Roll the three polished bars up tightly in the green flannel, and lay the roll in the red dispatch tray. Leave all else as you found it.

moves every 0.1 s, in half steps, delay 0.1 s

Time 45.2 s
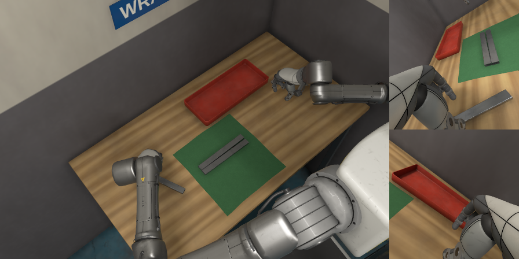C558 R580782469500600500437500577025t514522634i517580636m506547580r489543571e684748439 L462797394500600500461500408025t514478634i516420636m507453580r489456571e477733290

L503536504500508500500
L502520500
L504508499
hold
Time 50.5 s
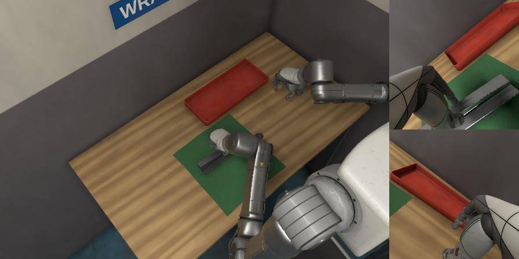C558 R581782469500600500437500577025t514522634i517580636m506547580r489543571e684748439 L523801420500600500560500420009t516468634i517434635m507452568r489454560e537776315

hold
hold
hold
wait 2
L500500498
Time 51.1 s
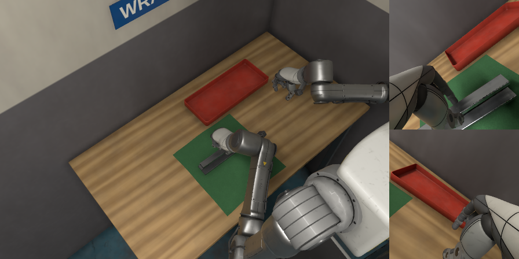C558 R581782469500600500437500578025t514522634i517580636m506547580r489543571e684748440 L524802420500600500562500422009t516468634i517434635m507452568r489454560e537776316

hold
L499500496
hold
hold
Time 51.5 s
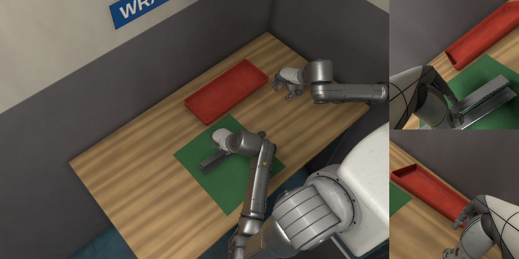C558 R581782469500600500437500577025t514522634i517580636m506547580r489543571e684748440 L524802420500600500562500422009t516468634i517434635m507452568r489454560e537776316

L500506498
L497514496
L497520496
L499518496
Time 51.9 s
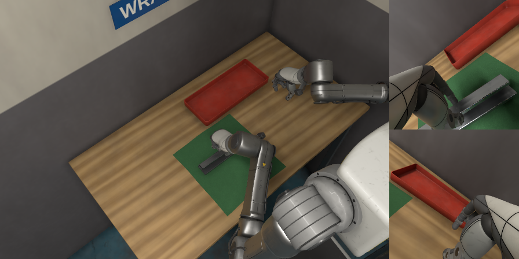C558 R581782469500600500437500577025t514522634i517580636m506547580r489543571e684748440 L524804420500600500562500422009t516468634i517434635m507452568r489454560e537776315

L500516498
L500512498
L500506498
L502504498t501491498i501508498r500499500
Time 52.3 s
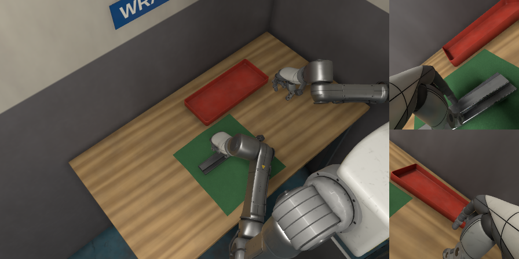C558 R581782469500600500437500577025t514522634i517580636m506547580r489543571e684748440 L524808420500600500562500422009t516468634i517434635m507452568r489454560e537777314

Lt500497499i500503499r500499500
Lt500501500i500499500r500501500
Lr500501500
Lt500501500
Li500499500
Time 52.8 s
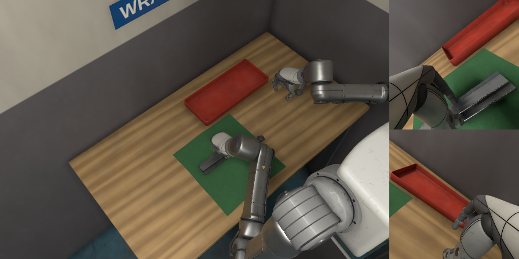C558 R581782469500600500437500577025t514522634i517580636m506547580r489543571e684748440 L524808420500600500562500422011t515469634i517432636m507452568r489454560e537777313

Lt500503500i500497500
Lt499504500i499494500m500501503r500501503
Lm500503505r500501506
Lt500501500i500497500m500501508r500501506
Lm500500505r500501506
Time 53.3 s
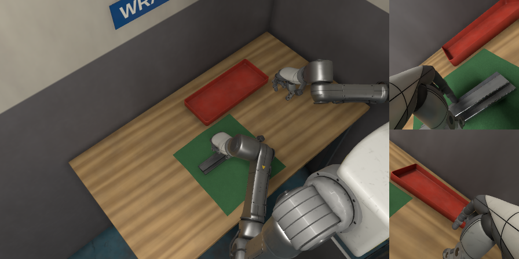C558 R581782469500600500437500577025t514522634i517580636m506547580r489543571e684748440 L524808420500600500562500422017t515473634i516427636m507453571r489455563e537777314

Lm500500503r500501505
Lm500500502
Lm500500502r500500502
Lm500500502
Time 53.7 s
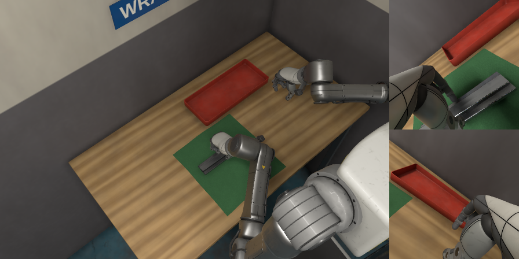C558 R581782469500600500437500577025t514522634i517580636m506547580r489543571e684748440 L524808420500600500562500422018t515473634i517425636m507454577r489457570e537777314

Lm500500502
Lm500500502
Rt500499500 L500496498t500501500i500499500m500499502
R493500495502494502500t499496500i499504500 L498480498t499505500i499495500
R482504493502486502500t499493500i500507500 L498464498500502500500t499508500i500492500
R470508492502476502500 L492458500500512502500t499510500i500490500
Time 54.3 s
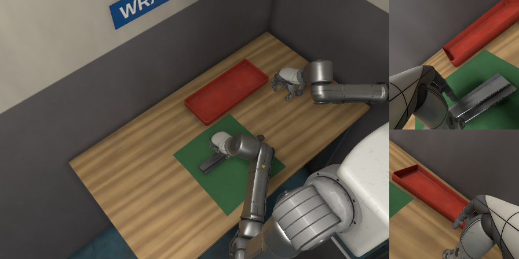C558 R580783469500600500435499576028t514520634i516582636m506547580r489543571e684748440 L523806420500600500562500421022t514476634i516422636m507453580r489456571e537777314

R462510492502466502500 L482462502502524502500
R455514489503462504500 L474476501502532502500
R453512489501462504500 L470488502502534502500t500502500
R454512487501462504500 L467496501502536502500e425474483
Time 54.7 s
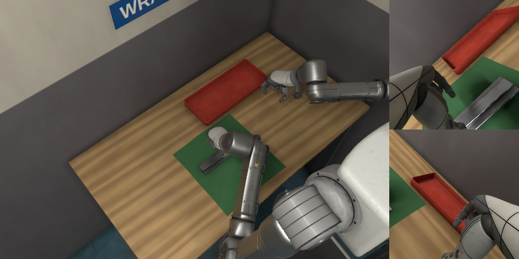C558 R572785468498600502419497558035t513515634i516586636m506547580r489543571e681746442 L520800421499600501547502412035t513484634i516414636m507453580r489456571e530775313

R455512489501460504500 L468498503504538499500
R455514489501460504500 L468500503504538499500
R455512491501462504500 L468498503504538499500
R455512491501462506500 L469500500504538499500
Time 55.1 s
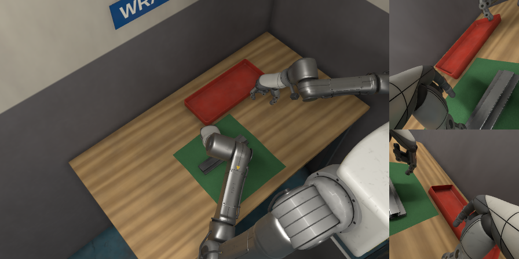C558 R562788465496600502406496533035t513515634i516586636m506547580r489543571e676742447 L513800422499600503522504402035t513485634i516414636m507453580r489456571e515769310

R453512489501462506500 L470498502504538499500
R455512489501462504500 L470498502504538499500
R455512491499462504500 L470498502504538499500
R455512491499460504500 L468500503504538497500
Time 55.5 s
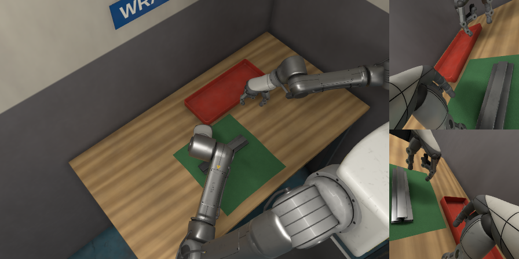C558 R553791464493600501401493510035t513515634i516586636m506547580r489543571e669737453 L507800422499600506498506400035t513485634i516414636m507453580r489456571e500760307

R455512491499462504500 L468498503504538497500
R455512491499462504500 L468498503504538497500
R457512490499462504500 L470498502504538497500
R457512490499462504500 L470498502504536497500
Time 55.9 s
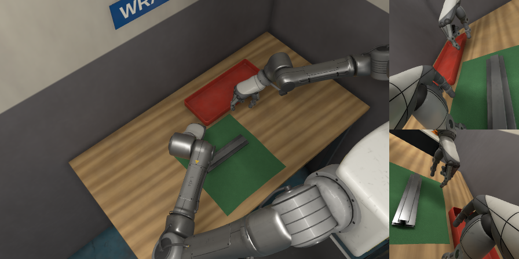C558 R542795462490600498403490479035t513515634i517586636m506547580r489543571e658729459 L500800423503600508467508406035t513485634i516414636m507453580r489456571e486749308

R455512491499462504500 L470498502504536497500
R455512491498462502500 L468498503504538497500
R457512490498462502500 L470498504502538498500
R462520492498464502500 L470498504502538498500
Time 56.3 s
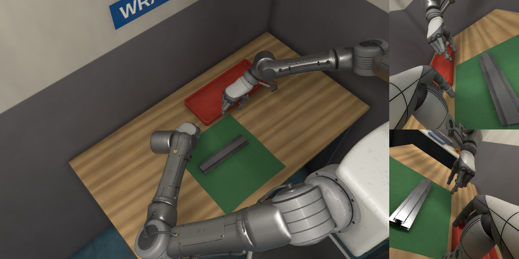C558 R533798460489599494412488453035t513515634i517586636m506547580r489543571e643725460 L493800424506599509444511418035t513485634i516414636m507453580r489456571e477737313

R468528492498472502500 L472500504502536498500
R482530493500482502500 L474508503502534498500
R495526495 L482516504502528498500
R504514499 L492522502502516500500
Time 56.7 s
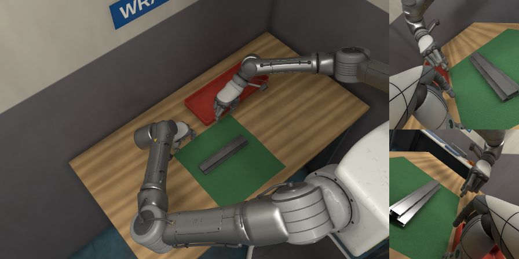C558 R526804459489599491422486439035t513515634i516586636m506547580r489543571e628727455 L487802425510599509425514435035t513485634i516414636m507453580r489456571e474733322

L498522500500506500500
L502514498
hold
hold
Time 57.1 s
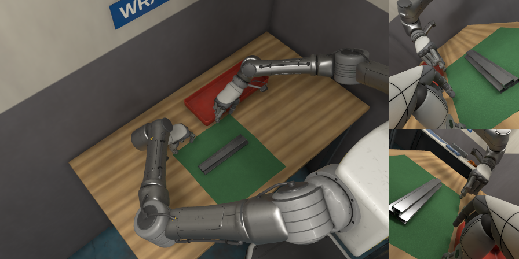C558 R527805459489599491422486439035t513515634i516586636m506547580r489543571e627729454 L486805425511599509422515439035t513485634i516414636m507453580r489456571e476734326

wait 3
L506496501
hold
L504496501
hold
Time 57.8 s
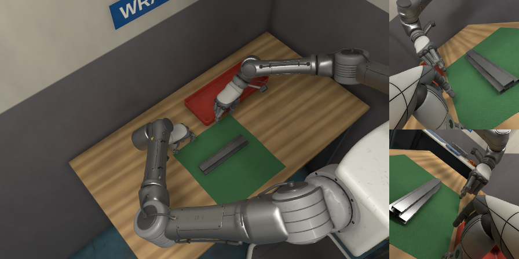C558 R526805459489599491422486439035t513515634i516586636m506547580r489543571e627729454 L487805425511599509423514438035t513485634i516414636m507453580r489456571e476734326

hold
R503506495 L503506495
R505516493 L505516493
R505522493 L505522495
R503520495 L504520497
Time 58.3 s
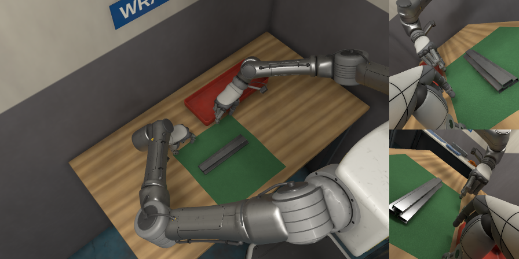C558 R527807458489599491422486439035t513515634i516586636m506547580r489543571e627730453 L487807425511599509422514438035t513485634i516414636m507453580r489456571e476735326

R504514497 L502516500
R502508498 L502508500
R497502495 L507504503
R492502489 L514504507
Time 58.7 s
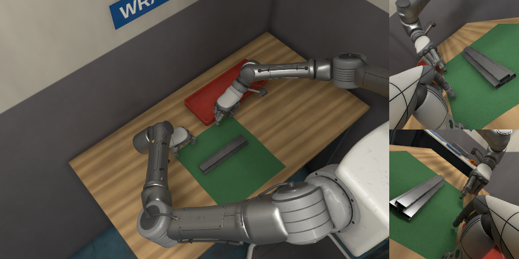C558 R527811458489599491422486439035t513515634i516586636m506547580r489543571e626731452 L487810425511599509422514438036t513485634i516414636m507453580r489456571e477737326

R487502486 L518504510
R487502486e478496494 L519504512500500500500
R490504490503500495500t500502500 L517506511497500505500t501497500
R493506493506500491500 L514506507494500509500t501496500
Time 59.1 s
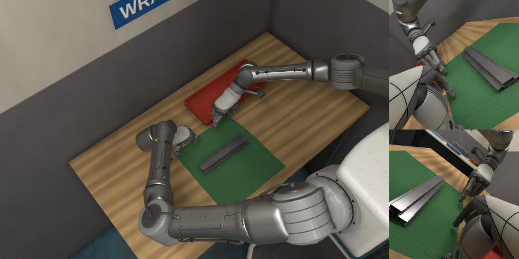C558 R524811456490599492422487439037t512513634i516586636m506547580r489543571e623731451 L489810427510599508422513438038t512488634i516414636m507453580r489456571e478737328

R496506493510500488500 L511508504490500510500
R499506494510500488500t501503500 L509508502490500510500t501496500
Rt501503500 Lt501496500e497492517
L504502499498500502500
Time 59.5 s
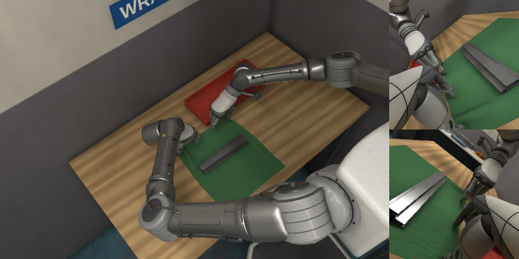C558 R523812455498600498421497438037t513514634i516586636m506547580r489543571e619728451 L490811428502600502422503438037t513486634i516414636m507453580r489456571e478736331

Rt501503500
Rt500501500i500498500 L504502499t500498500i500502500
Rt501504500i500495500 Lt501497500i500505500
hold
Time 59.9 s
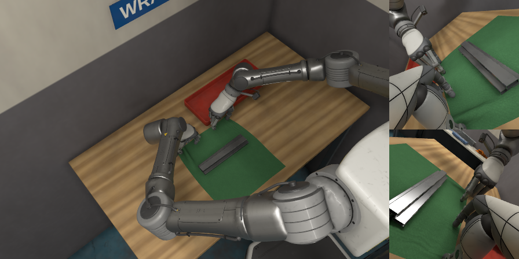C558 R523812455499600499421498438036t513514634i517586636m506547580r489543571e619728451 L490812428501600501422501438035t513485634i516414636m507453580r489456571e477735331

Ri500494499 Li500505500
Ri500494499 Li500506500
Rt501503500i500495500 Lt501496500i500506500
Rt501504500i500496500 Li500506500
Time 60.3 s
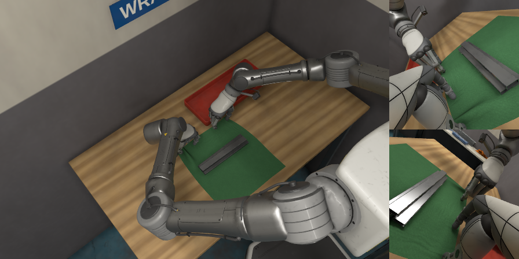C558 R523812455499600499421498438031t513516634i517579635m506547580r489543571e619728451 L490812428501600501422501438032t513484634i516420636m507453580r489456571e477735331

Ri500497500 Lt501496500i500507499
Rt501505500i500496500 Lt501496500i500507499
Lt501495500i500506499
Rt501505500i499496500 Li500504500
